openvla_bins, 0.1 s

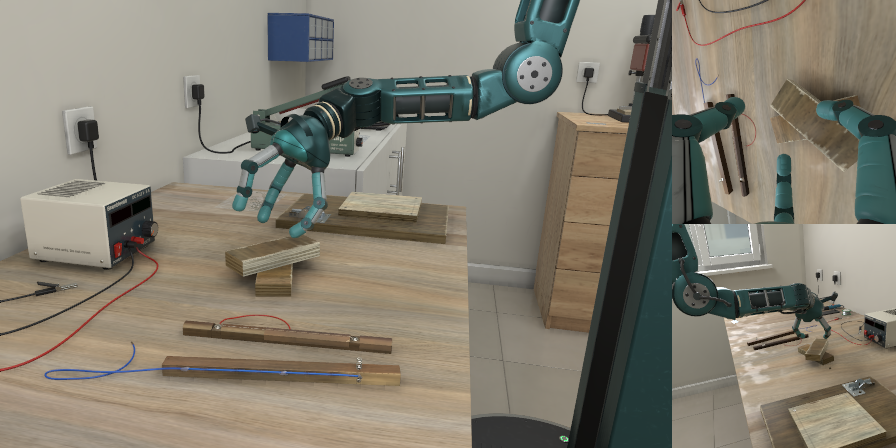R -102 -13 829, -43 90 -5, 62 34 71, 85, tips 0 -55 153, 42 24 152, -42 24 152. Camera 349, 3 -95 -31

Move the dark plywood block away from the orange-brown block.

128 129 128 128 128 128 161 128 129 128 129 128 128 127 128 128
